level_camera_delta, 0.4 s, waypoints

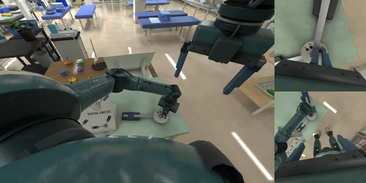R 165 181 200, 0 100 0, 85 0 -52, 110. L 185 609 349, -1 100 0, 86 1 -52, 11. Base. Head 31 49. Camera 647, 0 75 66, 100 0 0

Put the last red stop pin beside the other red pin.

L500498500500500500515 B500500500 E500499
